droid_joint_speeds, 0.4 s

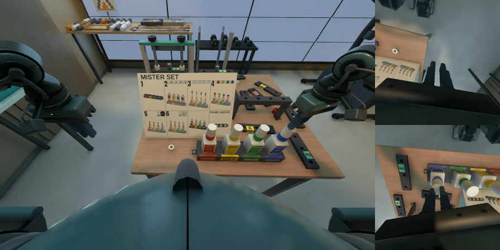R joints 98 78 -96 114 -87 91 -160, 391 -366 211, 1 0 -100, -28 96 0, 12. L joints 100 77 -91 129 -84 94 -128, 339 300 234, 2 0 -100, 1 100 0, 12. Torso joints 385. Base. Head 0 50. Camera 106 0 549, 64 0 -77, 0 -100 0

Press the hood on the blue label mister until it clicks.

[-0.05, 0.00, -0.02, -0.01, -0.04, -0.06, -0.01, 0.89, 0.00, -0.01, 0.00, -0.01, 0.00, 0.00, 0.00, 0.89, 0.000, 0.000, 0.000, 0.000, 0.00, 0.00]
